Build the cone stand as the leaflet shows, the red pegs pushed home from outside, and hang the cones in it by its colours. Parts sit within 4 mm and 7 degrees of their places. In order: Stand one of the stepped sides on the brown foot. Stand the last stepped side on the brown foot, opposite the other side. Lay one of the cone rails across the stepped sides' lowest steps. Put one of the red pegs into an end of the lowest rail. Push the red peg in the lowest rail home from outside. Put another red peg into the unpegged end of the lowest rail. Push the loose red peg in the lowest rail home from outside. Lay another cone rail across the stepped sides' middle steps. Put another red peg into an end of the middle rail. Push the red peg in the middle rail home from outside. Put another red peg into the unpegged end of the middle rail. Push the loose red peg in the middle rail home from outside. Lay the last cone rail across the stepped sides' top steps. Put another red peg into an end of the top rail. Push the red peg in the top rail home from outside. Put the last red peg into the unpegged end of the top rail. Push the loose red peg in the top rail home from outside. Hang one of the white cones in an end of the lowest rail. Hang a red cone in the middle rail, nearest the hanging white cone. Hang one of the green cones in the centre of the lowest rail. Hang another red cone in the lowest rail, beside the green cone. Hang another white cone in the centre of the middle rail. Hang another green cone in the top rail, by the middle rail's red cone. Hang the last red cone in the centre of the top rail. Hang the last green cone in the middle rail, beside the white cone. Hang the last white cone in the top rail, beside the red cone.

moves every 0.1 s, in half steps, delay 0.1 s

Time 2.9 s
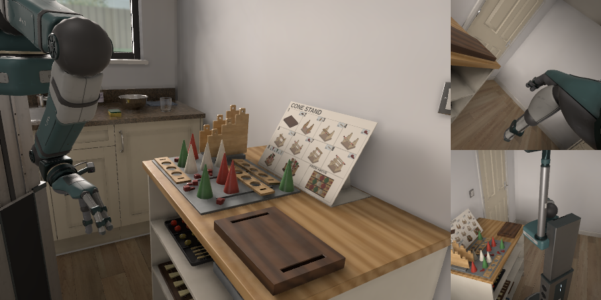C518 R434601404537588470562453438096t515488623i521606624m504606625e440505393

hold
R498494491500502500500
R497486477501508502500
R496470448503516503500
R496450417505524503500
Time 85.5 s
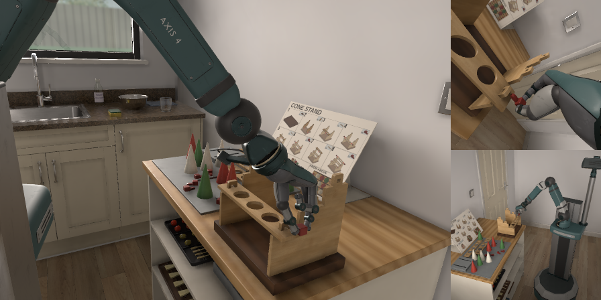C518 R541580380517595476587497548004t516534624i515561625m507545563e447467367

hold
hold
R500508500
R500516502
R497516505
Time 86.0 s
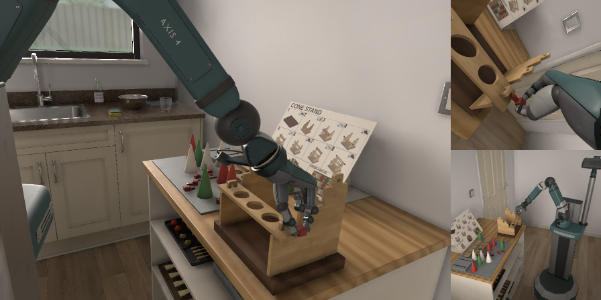C518 R540581380517595476587497549004t516534624i515561625m507545563e447467367

R496510507502500500500
R494504509
R493502511502500500500
R493500513502500500500
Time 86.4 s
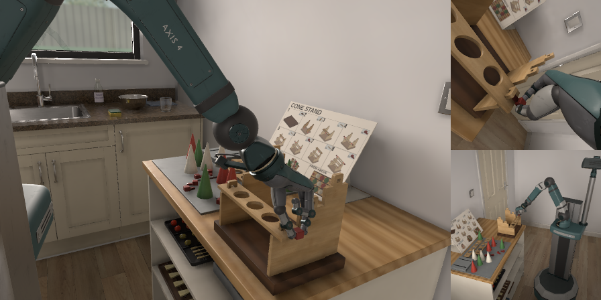C518 R539583382517596477587496549004t516534624i515561625m507545563e449468368

R492500515501500502500
R492500515501500502500
R492500515502500500500
R494502509502500500500
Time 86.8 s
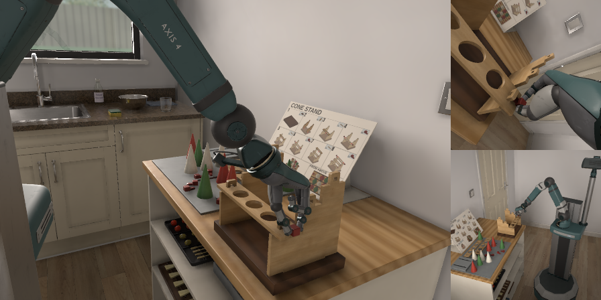C518 R538583385516596478587496549004t515534624i515561625m507545563e448467369

hold
R503500495
R507500489498500500500
R506500491
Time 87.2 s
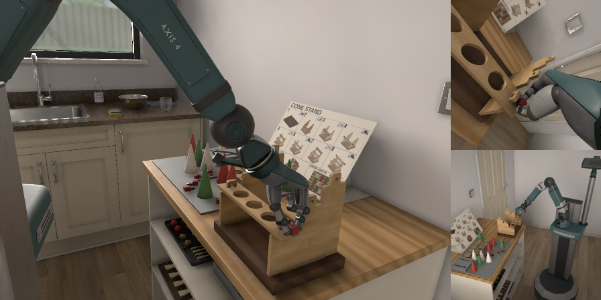C518 R538583385516596478587497548004t515534624i515561625m507545563e448467369

hold
hold
hold
Rt501506498i501493498
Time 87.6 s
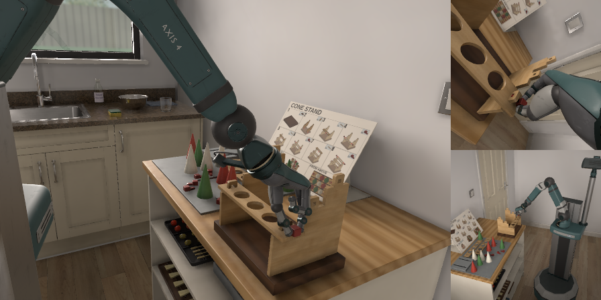C518 R538583384516596478587497549004t515533624i515561625m507545563e448467369

Rt499500500i500499500
Rt500498500i500502500
Rt500498500i500503500
hold
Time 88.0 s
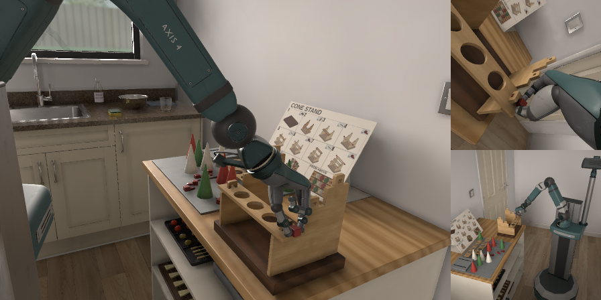C518 R538583384516596478587497549007t515531624i515563626m507545563e448467369

hold
R500492500m500500501
R500476500m500498504
R500468498507510504500t501488500i500511500m500499507
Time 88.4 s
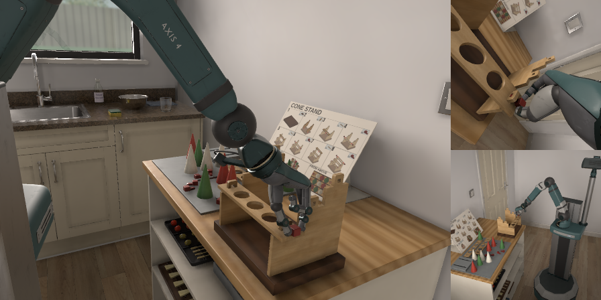C518 R539582384516596478587497549009t515530624i515564626m507545564e448467368

R500470498518526511500t501486500i500513500m500500505
R503480497531542516500t500488500m500500503
R503490495541558518500m499500505
R502498492548568516500
